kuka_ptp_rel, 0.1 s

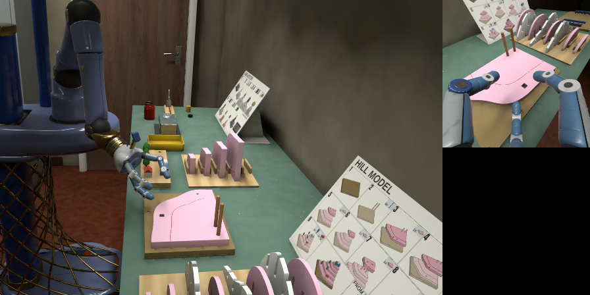R joints 71 44 2 126 -29 -54 130, 348 -487 113, 66 -62 -43, -74 -42 -52, 70, tips 0 -41 146, 35 21 147, -41 24 147. Torso joints 596. Base. Camera 295 -1454 617, 22 90 -36, 98 -20 9

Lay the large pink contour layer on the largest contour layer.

PTP_REL {A1 -0.84, A2 -3.46, A3 0.72, A4 -1.88, A5 -0.67, A6 7.13, A7 1.90}
GRIP(66.7)
